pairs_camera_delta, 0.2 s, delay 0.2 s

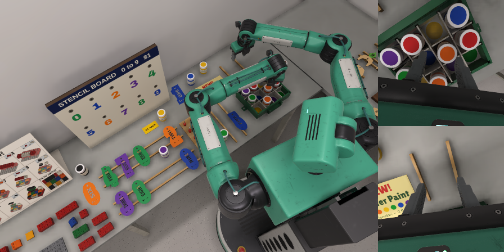R 259 -366 1399, -3 31 95, 89 -43 16, 55. L 385 -210 1319, 10 21 97, 99 5 -11, 49. Base. Camera 1221, -7 -44 -89

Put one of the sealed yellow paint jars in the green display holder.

R: position x=-102 y=+8 z=+12 rotation rx=+2.6 ry=-3.2 rz=-3.8 | L: position x=-87 y=+52 z=-18 rotation rx=-3.1 ry=-2.6 rz=-6.2 grip=+6 | base forward=+0 left=+0 turn_left=+0.0
